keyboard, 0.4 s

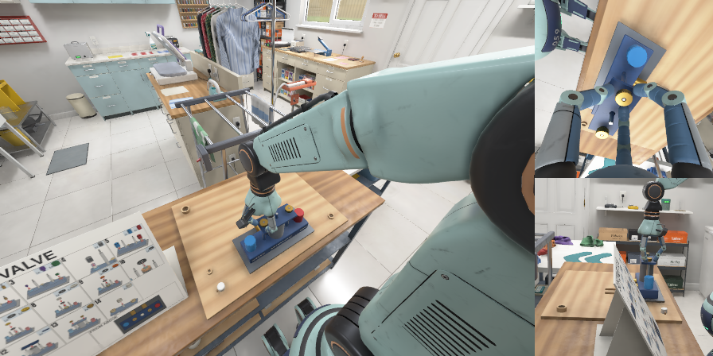R -11 470 295, 0 100 0, -49 0 87, 32, tips 0 -24 147, 21 12 147, -21 12 146. Base. Camera 634, 0 69 72, 100 0 0

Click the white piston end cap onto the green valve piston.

> a11 r33 s11 q5 x1 thumb 0 1 0 index -1 0 0
